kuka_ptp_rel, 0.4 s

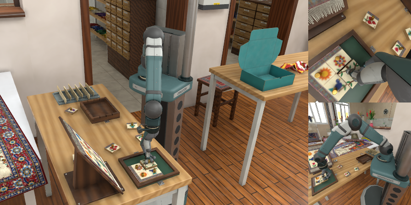R joints -37 47 89 45 148, 522 355 36, 21 56 -80, -29 -75 -60, 0, tips 45 48 119, 20 43 118, 5 41 112. Torso joints 630. Base. Camera 1399 936 864, -74 -49 -46, -58 82 5

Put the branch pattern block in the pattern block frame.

PTP_REL {A1 0.09, A2 1.34, A3 -1.01, A4 -0.34, A5 -0.09}
